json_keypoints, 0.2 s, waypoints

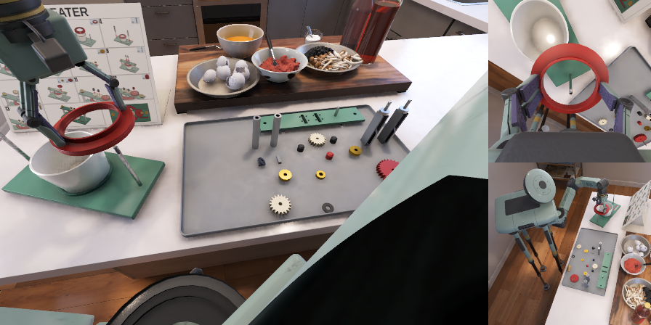R 607 -34 186, -1 -1 -100, 15 -99 1, 97. Base. Head -40 50. Camera 215 -49 420, 49 -41 -77, -64 -76 0
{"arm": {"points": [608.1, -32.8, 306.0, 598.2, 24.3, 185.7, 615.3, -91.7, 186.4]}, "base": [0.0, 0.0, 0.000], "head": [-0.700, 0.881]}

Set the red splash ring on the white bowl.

{"arm": {"points": [651.0, 4.9, 295.0, 642.9, 58.3, 175.0, 659.1, -48.7, 175.1]}, "base": [0.0, -0.1, 0.000]}
